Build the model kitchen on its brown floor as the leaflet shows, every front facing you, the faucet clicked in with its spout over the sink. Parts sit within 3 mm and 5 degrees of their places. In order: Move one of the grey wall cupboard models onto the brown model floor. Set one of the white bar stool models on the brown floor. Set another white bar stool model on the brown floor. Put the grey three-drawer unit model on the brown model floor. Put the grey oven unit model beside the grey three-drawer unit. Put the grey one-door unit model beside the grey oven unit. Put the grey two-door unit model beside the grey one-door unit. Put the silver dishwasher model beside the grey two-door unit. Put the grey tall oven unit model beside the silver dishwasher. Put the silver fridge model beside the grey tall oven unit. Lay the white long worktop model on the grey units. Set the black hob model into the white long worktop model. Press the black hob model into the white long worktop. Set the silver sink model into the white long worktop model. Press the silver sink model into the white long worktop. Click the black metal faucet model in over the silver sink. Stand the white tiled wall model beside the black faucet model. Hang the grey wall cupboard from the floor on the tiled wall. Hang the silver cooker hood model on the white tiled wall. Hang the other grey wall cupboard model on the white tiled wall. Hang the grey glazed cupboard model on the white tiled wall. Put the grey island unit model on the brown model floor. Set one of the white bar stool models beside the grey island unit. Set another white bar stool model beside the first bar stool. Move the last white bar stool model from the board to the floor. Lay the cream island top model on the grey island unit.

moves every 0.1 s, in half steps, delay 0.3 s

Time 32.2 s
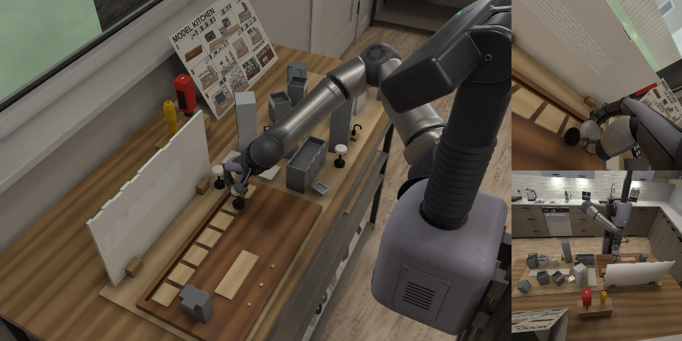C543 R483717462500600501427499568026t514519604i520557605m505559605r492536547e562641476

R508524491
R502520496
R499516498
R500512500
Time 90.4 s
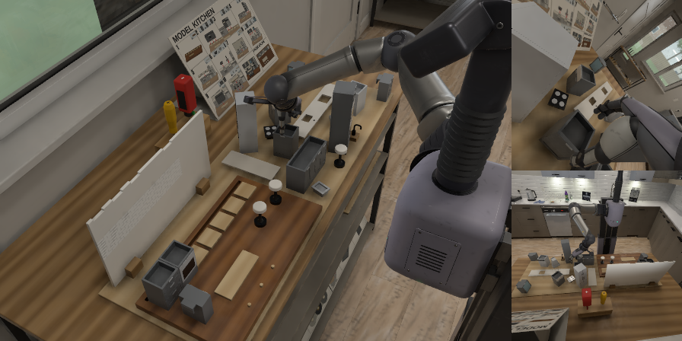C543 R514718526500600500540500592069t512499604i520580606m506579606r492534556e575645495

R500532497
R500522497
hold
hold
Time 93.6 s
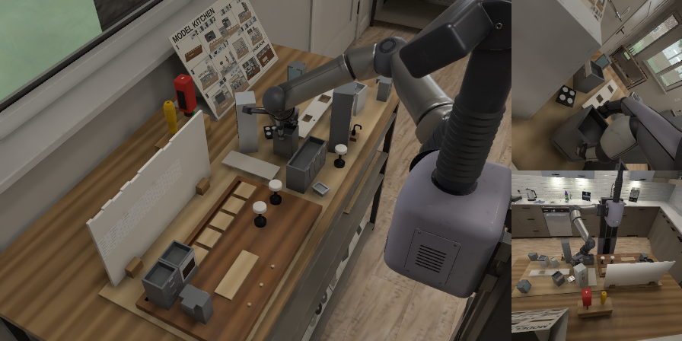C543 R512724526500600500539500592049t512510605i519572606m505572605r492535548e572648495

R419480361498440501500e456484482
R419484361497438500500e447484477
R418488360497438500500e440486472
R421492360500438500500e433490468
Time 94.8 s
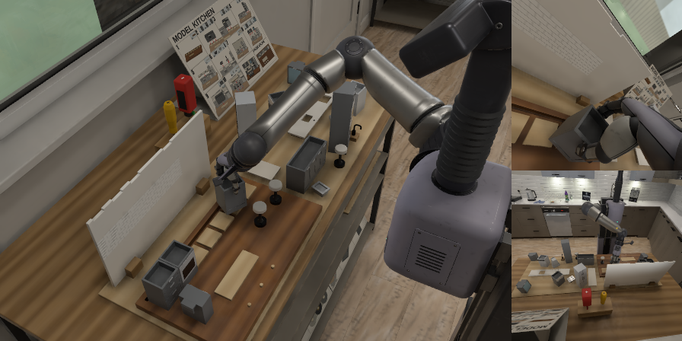C543 R474714462501600499444501583049t512510605i519572606m505572605r492536547e546640480

R448508408500460500500
R467516439498472501500
R484516472
hold
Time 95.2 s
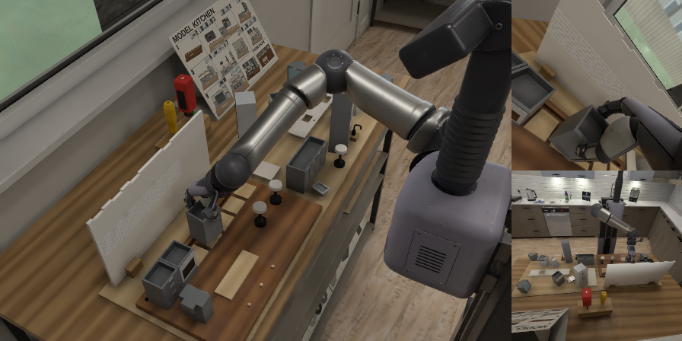C543 R460714439501600499419501558049t512510605i519572606m505572605r492536547e535642470

hold
R502498499
hold
hold
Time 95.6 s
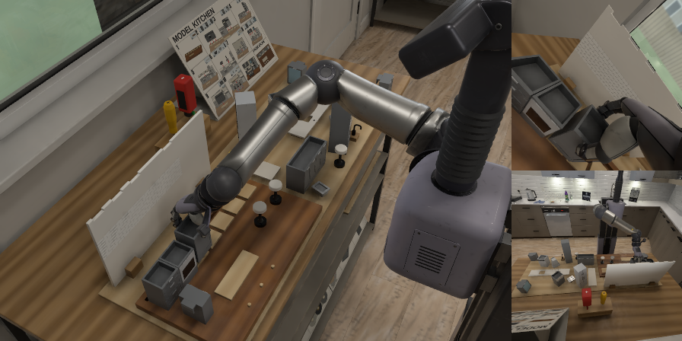C543 R456717431501600499412502547049t512510605i519572606m505572605r492536547e531644465

hold
hold
R503498500
hold
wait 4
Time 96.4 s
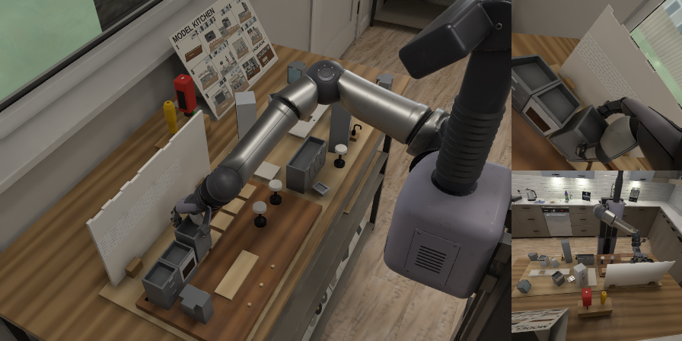C543 R456717431501600499412501548049t512510605i519572606m505572605r492536547e531644465

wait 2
R499500493
R498502488
R498506486
R499506490
R499508493
R502508496
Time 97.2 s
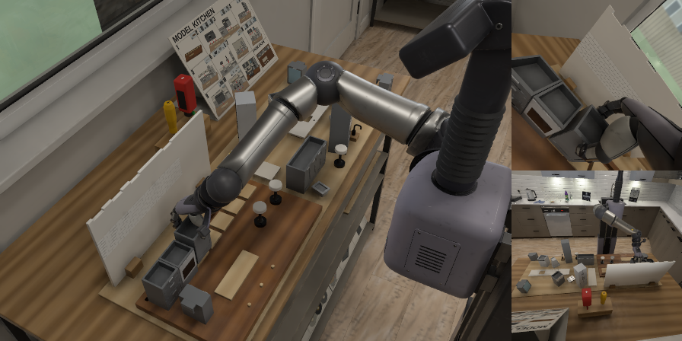C543 R456717430501600499412501548049t512510605i519572606m505572605r492536547e531644465

R502508496
R502506499
R502506499
R502506499
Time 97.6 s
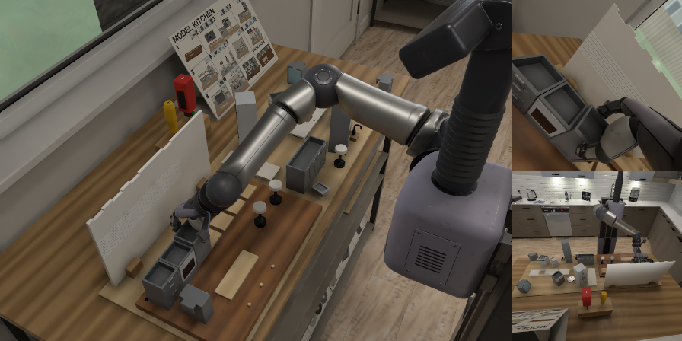C543 R455719429501600499412502548049t512510605i519572606m505572605r492536547e530645464

R500504500
R499504498
R499504498
R500504497t499514498
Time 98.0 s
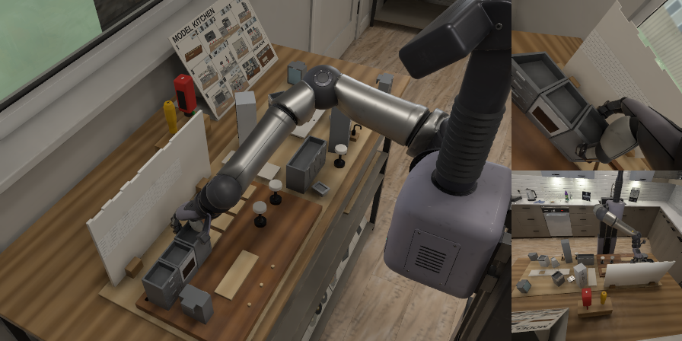C543 R455721429501600499412501548049t512510605i519572606m505572605r492536547e529646464

R502502499
hold
hold
hold
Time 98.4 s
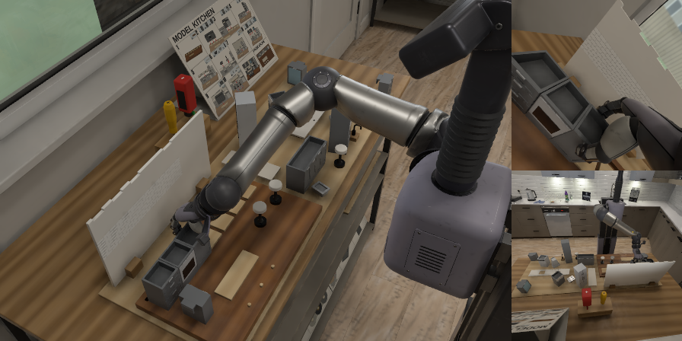C543 R455722429501600499412501548049t512510605i519572606m505572605r492536547e529646463

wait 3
Rt500508500i500497500m500496500
Rt501500500i499500500m500499500
Rt500498500i500502500m500502500
Rt500498500i500503500m500503500
Rt500497500i500504500m500504500
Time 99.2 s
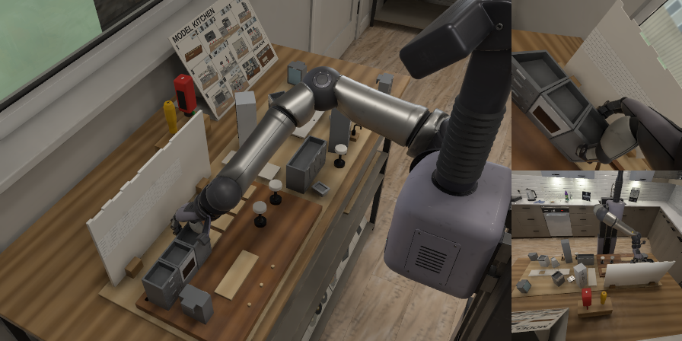C543 R455722429501600499412501548050t511510605i520572606m505572605r492536547e529646463

Rt500493500i500505500m500505500r500499502
Ri500502500m500503500r500499504
Rt501496500r500499505
Ri501500500r500499505
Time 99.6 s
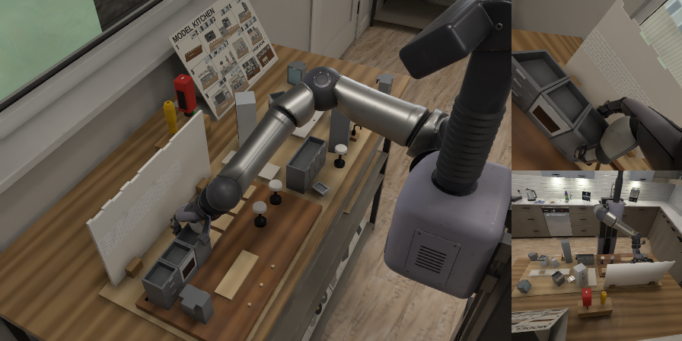C543 R455722429501600499412501548056t512507605i519575606m505575606r492536547e529646463

Rr500499504
Rr500499503
hold
R502500499r500500501
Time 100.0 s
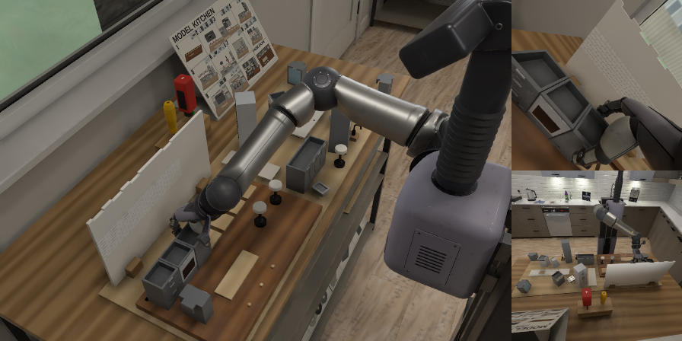C543 R455722429501600499412501548064t512501605i519577606m505578606r492535552e529646463

Rr500500501
R502488499
R502468499e504492505
R500450497
R500444497
R502452499
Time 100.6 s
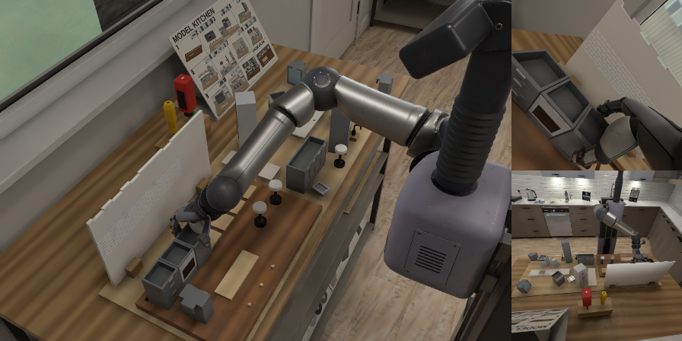C543 R455722429501600499412501548064t512501605i520577606m505578606r492534555e529646463

R502472499
hold
hold
hold
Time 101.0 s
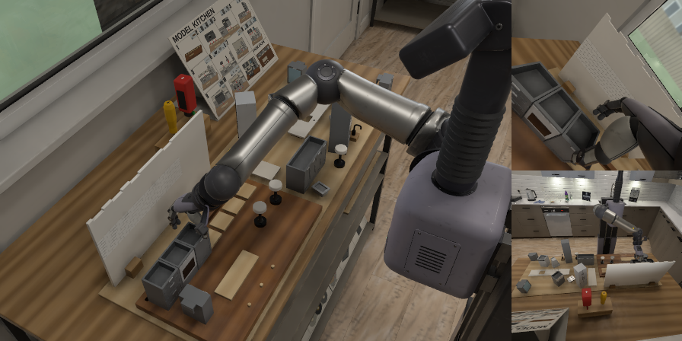C543 R455713429501600499412501548064t512501605i520577606m505578606r492534555e531643464

R500498497 B501496500
B504486500
B509472500
B514458500
R502500512500502500500 B517448500
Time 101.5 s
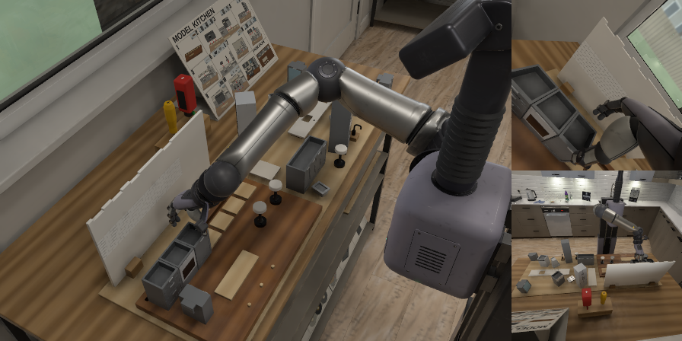C543 R455712429501600499412501548064t512501605i520577606m505578606r492534555e531642465

R502500509 B518443500
B518443500
B517449500
B513459500
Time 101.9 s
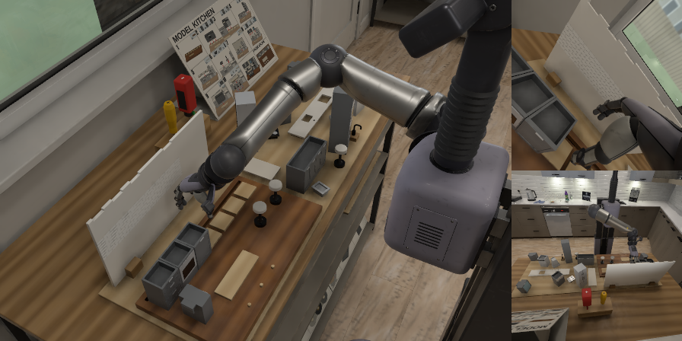C543 R458712445501600499412501548064t512501605i520577606m505578606r492534555e534642481

B509472500
B504486500
hold
hold
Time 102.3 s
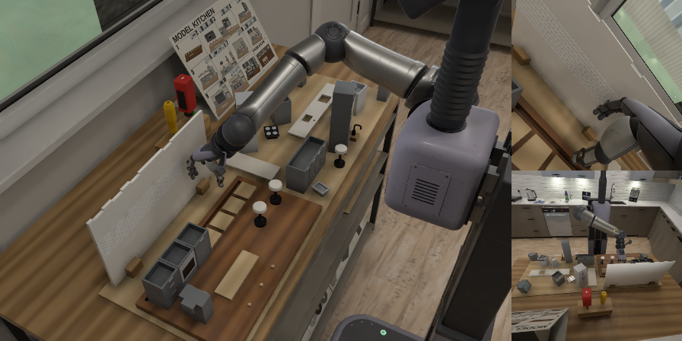C543 R463712469501600499413501548064t512501605i520577606m505578606r492534555e538642503

hold
hold
hold
hold
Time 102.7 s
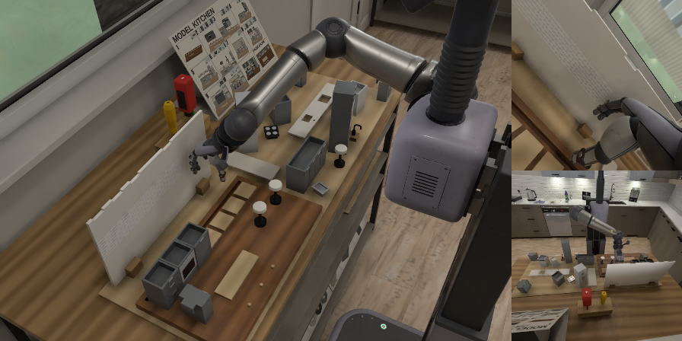C543 R463712471501600500412501548064t512501605i520577606m505578606r492534555e539642506

hold
R512492508500510500500t500498500i500503500m500503500
R525486523500522500500
R542474546500538500500t500498500
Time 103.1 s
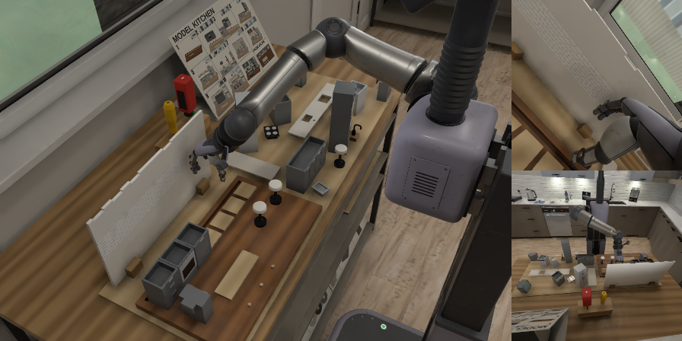C543 R463712471501600499413501548064t512501605i520577606m505578605r492534555e539642506

R556466560500550500500
R568460574500562500500e538468533
R573456583502568499500e541472536
R574454587502572499500e544474536
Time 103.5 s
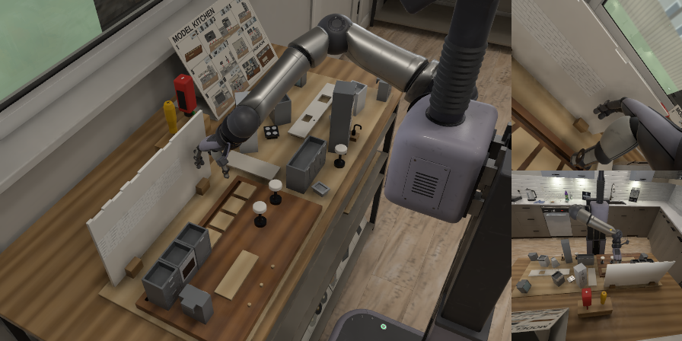C543 R467710475501600499418501558068t512499605i520580606m505580606r492534555e541639508

R572454588502574499500e543476532
R571454589502574499500e544478531
R568454592502574499500e546480529
R565460595502572499500e543486529
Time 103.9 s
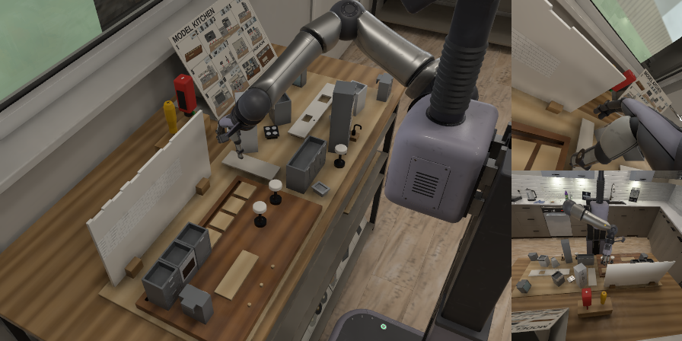C543 R478703489500600499446501584069t512499605i520580606m505580606r492534555e548634514

R559468597502572499500e538494526
R554484598502574499500e532504525
R550500599502574499500e527508522
R547516602500574497500e517504514
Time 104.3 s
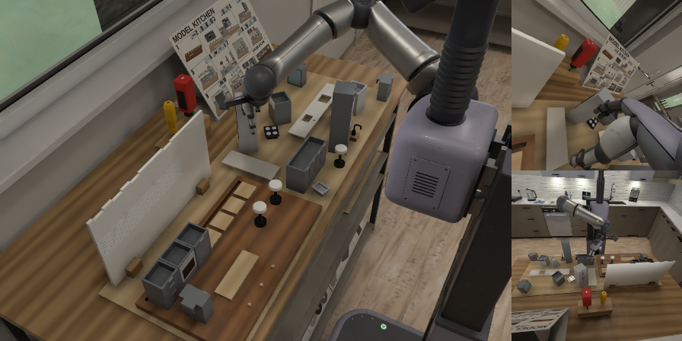C543 R492695507500600499493501600069t512499605i520580606m505580606r492534555e558630521

R543528603502572499500e512508511
R540536605502572499500e505520512
R537544605502572499500e499534514
R534552608502572499500e492548515
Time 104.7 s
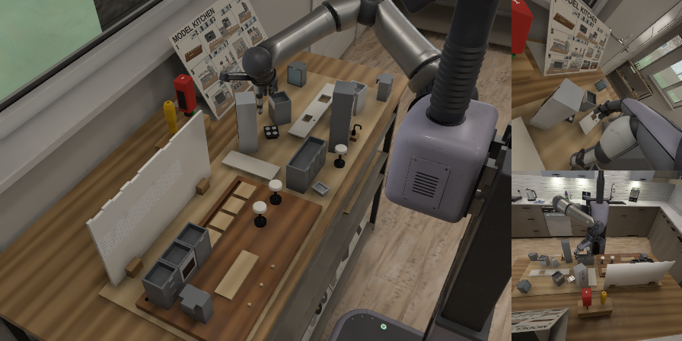C543 R499694523500600499531501595069t512499605i520580606m505580605r492534555e561631524

R531558608502572499500
R527560603502568499500
R525556594502562499500
R519544575503548500500
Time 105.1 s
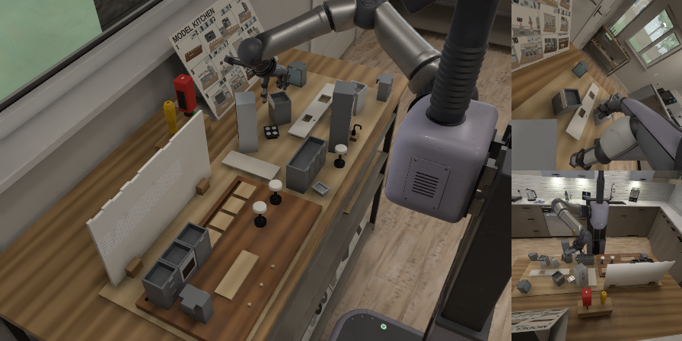C543 R506702542500600499569500573069t512499605i520580606m505580605r492534555e562636526

R514530554503536500500
R507516530501520502500
hold
hold
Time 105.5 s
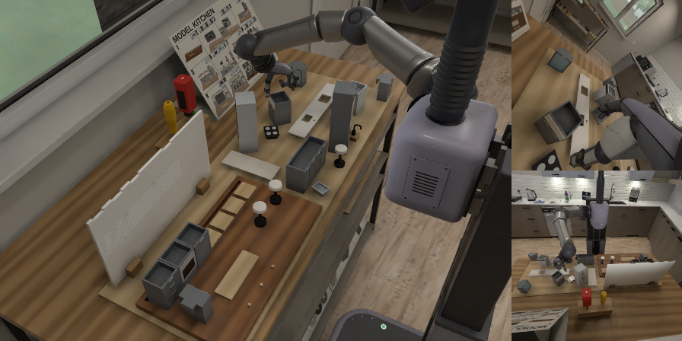C543 R510712559501600499591500541069t512499605i520580606m505580605r492534555e557647526

hold
hold
hold
hold
R499496496
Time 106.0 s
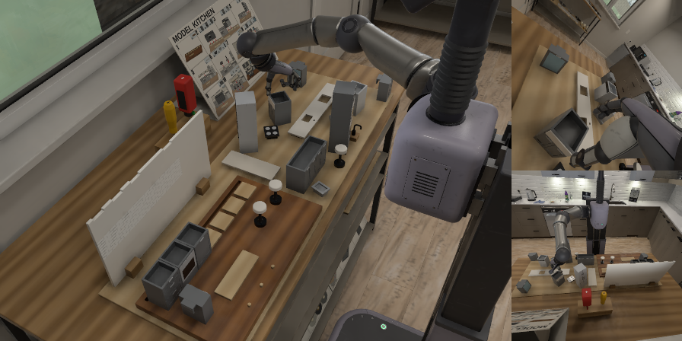C543 R511714563500600499594500533069t512499605i520580606m505580605r492534555e555650525

hold
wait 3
R498508507
R496516514503502500500
R494528518
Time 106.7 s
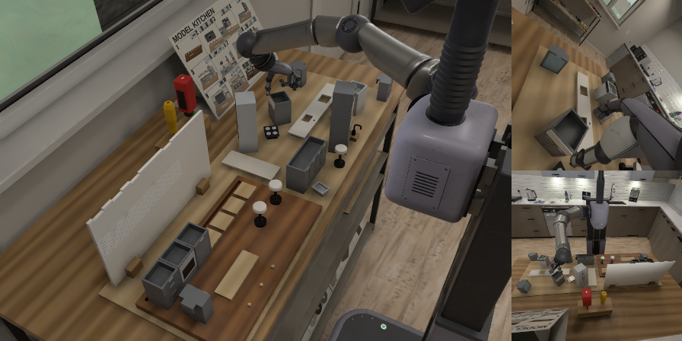C543 R511714563500600499594500533069t512499605i520580606m505580605r492534555e555650525

R496532514
R498536507
R498536501
R502536499
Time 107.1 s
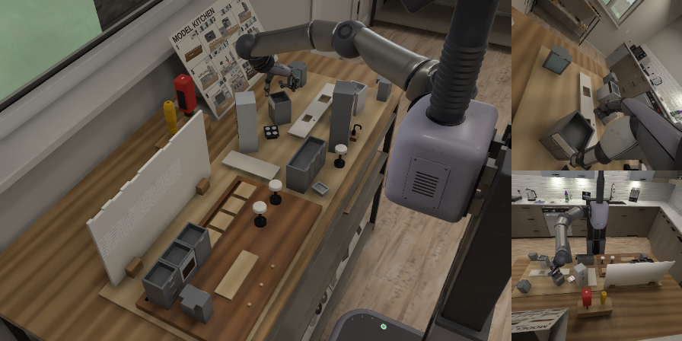C543 R510717565500600500595500532069t512499605i520580606m505580605r492534555e552653524

R500532497
R500522497
R500510497
hold
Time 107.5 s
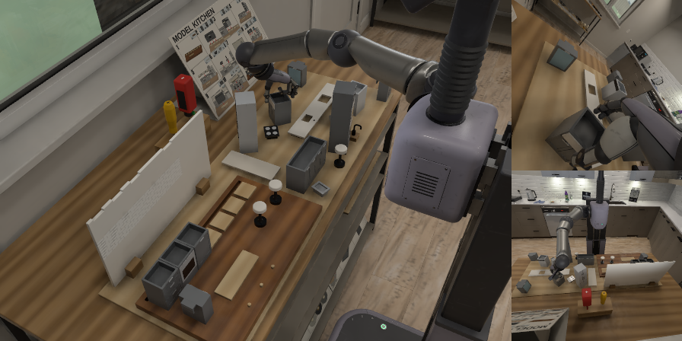C543 R510724566500600500595500532069t512499605i520580606m505580606r492534555e550658522

Rt500503500i500498500m500496500
Rt500504500i500497500
Rt500504500m500495500
Rt500504500i500497500m500495500
Rt500504500m500495500
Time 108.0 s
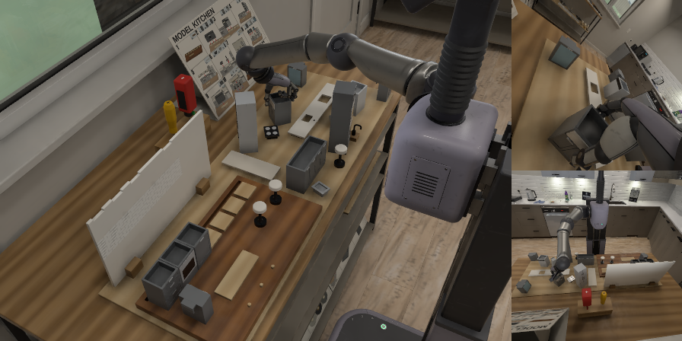C543 R510726566500600501595500532065t513501605i520578606m505578605r492534555e549660521

Rt500504500i500497500m500495500
Rt500504500m500495500
Rt500504500i500498500m500500499
Ri500497500m500501500
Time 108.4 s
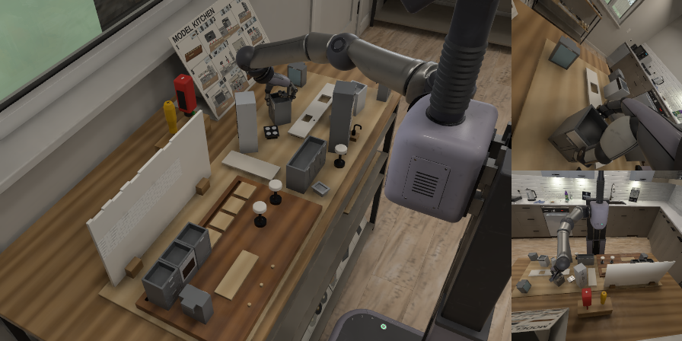C543 R510726566500600501595500532057t513505605i520576606m505573606r492534555e549660521

Rt500499500
Ri500497500
Rt500502500i500501500m500498500
Rt500508500i499498500m500496500r500500499
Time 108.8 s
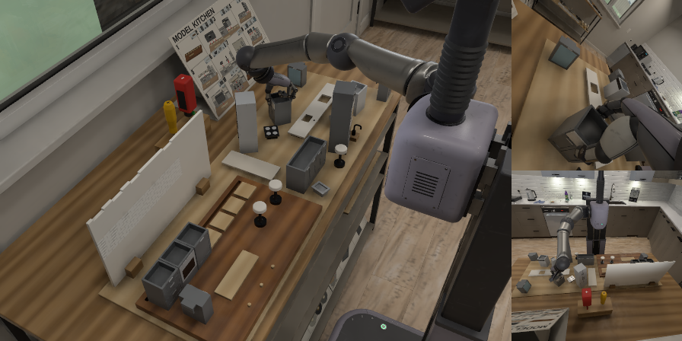C543 R510726566500600501595500532053t513508605i520573606m505573605r492534555e549660521

Rt501514499i499496500m500493499r500500497
Rt501514499i499494500
Rt501514498i500493499m500492498
Rm500491498r500500498
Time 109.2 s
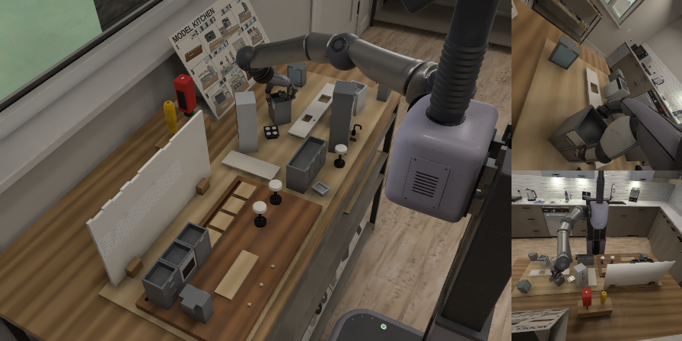C543 R510726566500600501595500532051t513509605i520572606m505572606r492534555e549660521

Rr500500498
Rt501514498m500492499r500500498
hold
Rr500500498
hold
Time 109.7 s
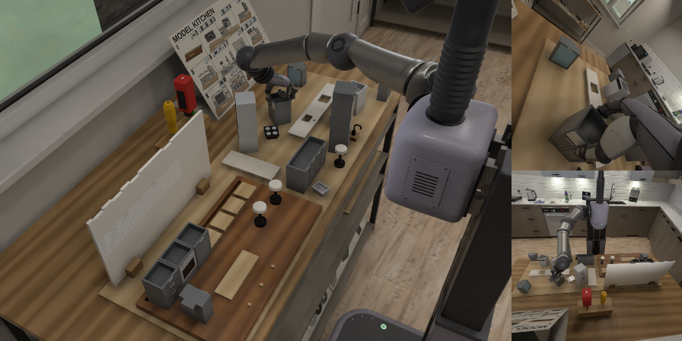C543 R510726566500600500595500532049t513509604i520571605m506571605r492534551e549660521

hold
R502476496r500501498
R501454492500498500500e516470513
R502436472500488500500e534440524
R503432442500474500500e551428533
R508438404500458500500r500501499
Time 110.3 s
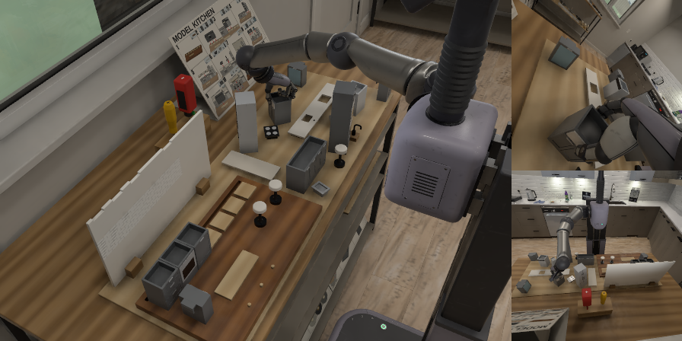C543 R510725566500600501595500532049t513509604i520571605m506571605r492534548e550659522

R510444376500444500500
R509450356498434501500
R507450347498430501500e535436501
R500450343499428498500e519446492
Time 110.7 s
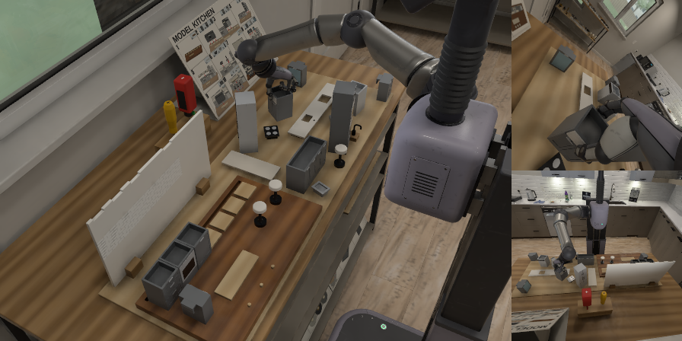C543 R510714556500600501588500548049t513509604i520571605m506571605r492535547e557648527

R494452342499426498500e503452482
R486456344499424498500e484458472
R478460345499424498500e472462464
R467472350500424500500e458470457
